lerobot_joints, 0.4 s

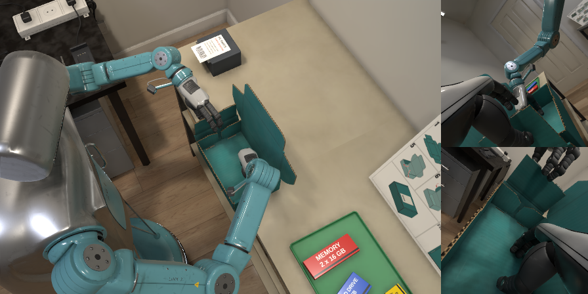R joints 51 22 -51 82 66 -66 -38, 513 -53 17, 1 1 -100, 24 97 1, 49, tips 15 15 124, 21 79 126, 4 79 125. L joints 29 33 -22 107 91 -60 -50, 464 87 136, 14 -53 -84, -22 81 -54, 55, tips 15 -11 124, 21 -82 126, 4 -81 125. Torso joints 281. Base. Camera 267 -524 1209, 16 44 -89, 90 -44 -6
{"right_j1.pos": 51.2, "right_j2.pos": 21.5, "right_j3.pos": -51.2, "right_j4.pos": 81.7, "right_j5.pos": 66.3, "right_j6.pos": -65.7, "right_j7.pos": -37.5, "right_grip.pos": 51, "right_thumb_x.pos": 15.4, "right_thumb_y.pos": 15.0, "right_thumb_z.pos": 124.2, "right_index_x.pos": 21.0, "right_index_y.pos": 78.8, "right_index_z.pos": 125.5, "right_middle_x.pos": 4.2, "right_middle_y.pos": 78.6, "right_middle_z.pos": 125.3, "left_j1.pos": 28.9, "left_j2.pos": 32.7, "left_j3.pos": -22.3, "left_j4.pos": 106.7, "left_j5.pos": 90.5, "left_j6.pos": -60.4, "left_j7.pos": -50.3, "left_grip.pos": 57, "left_thumb_x.pos": 15.4, "left_thumb_y.pos": -11.3, "left_thumb_z.pos": 124.3, "left_index_x.pos": 20.9, "left_index_y.pos": -82.0, "left_index_z.pos": 125.7, "left_middle_x.pos": 3.9, "left_middle_y.pos": -80.9, "left_middle_z.pos": 125.4, "t1.pos": 280.9, "forward.pos": 0.0, "left.pos": 0.0, "turn_left.pos": 0.0}

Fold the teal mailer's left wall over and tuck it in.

{"right_j1.pos": 50.6, "right_j2.pos": 21.3, "right_j3.pos": -51.4, "right_j4.pos": 80.3, "right_j5.pos": 66.5, "right_j6.pos": -64.9, "right_j7.pos": -39.0, "right_grip.pos": 35, "right_thumb_x.pos": 12.5, "right_thumb_y.pos": 20.9, "right_thumb_z.pos": 123.7, "right_index_x.pos": 21.2, "right_index_y.pos": 78.0, "right_index_z.pos": 125.5, "right_middle_x.pos": 4.1, "right_middle_y.pos": 78.2, "right_middle_z.pos": 126.0, "left_j1.pos": 23.6, "left_j2.pos": 38.1, "left_j3.pos": -9.4, "left_j4.pos": 95.6, "left_j5.pos": 108.1, "left_j6.pos": -67.7, "left_j7.pos": -68.1, "left_grip.pos": 35, "left_thumb_x.pos": 16.2, "left_thumb_y.pos": -30.3, "left_thumb_z.pos": 122.4, "left_index_x.pos": 20.9, "left_index_y.pos": -68.9, "left_index_z.pos": 124.6, "left_middle_x.pos": 3.9, "left_middle_y.pos": -73.0, "left_middle_z.pos": 124.4, "t1.pos": 280.3, "forward.pos": -0.1, "left.pos": -0.1, "turn_left.pos": 0.0}
